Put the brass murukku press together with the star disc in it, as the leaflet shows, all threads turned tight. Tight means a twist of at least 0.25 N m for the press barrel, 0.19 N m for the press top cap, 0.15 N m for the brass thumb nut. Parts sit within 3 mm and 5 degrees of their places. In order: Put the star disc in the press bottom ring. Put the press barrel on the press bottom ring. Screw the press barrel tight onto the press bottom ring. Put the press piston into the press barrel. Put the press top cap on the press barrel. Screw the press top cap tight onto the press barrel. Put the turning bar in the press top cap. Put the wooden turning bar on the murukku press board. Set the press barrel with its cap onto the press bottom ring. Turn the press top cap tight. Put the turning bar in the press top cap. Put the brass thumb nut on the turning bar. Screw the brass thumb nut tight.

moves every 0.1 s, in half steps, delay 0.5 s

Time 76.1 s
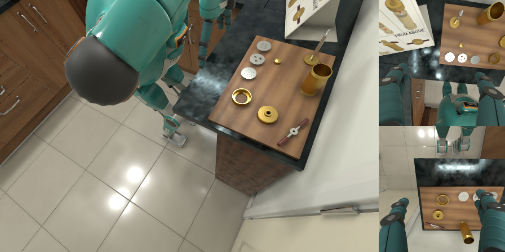C562 R508591361499600500544501590126t500425646i512574647m488574647e467547300 L570577415500600500455500411126t500575645i512426647m488426647e555540485

hold
B500499500
B500495499
B500490498
B499485498
B499480497
B499476496
B499473496
B499470496
B499467495
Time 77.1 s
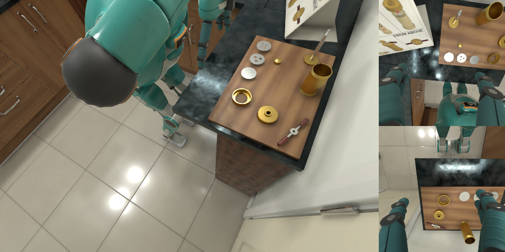C562 R507591358499600500545501589126t500425646i512574647m488574647e465547296 L568577412499600500455500411126t500575645i512426647m488426647e553540481

B499465494
B499464494
B498463494
B498463494
